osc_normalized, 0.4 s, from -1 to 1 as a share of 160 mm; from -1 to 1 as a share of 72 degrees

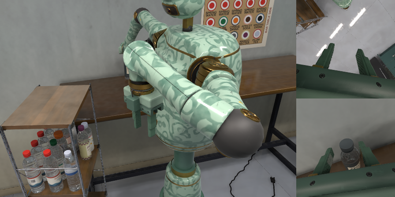R 102 -900 1288, -17 -91 -39, -98 17 1, 58. L 252 288 1429, -1 1 -100, -47 88 1, 50. Base. Camera 376 863 1839, -20 -86 -47, -97 25 -3

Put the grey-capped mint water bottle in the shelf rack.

[-0.027, -0.247, -0.195, 0.000, 0.000, 0.000, 0.01, 0.000, 0.000, 0.000, 0.000, 0.000, 0.000, 0.09, 0.000, 0.000, 0.000]
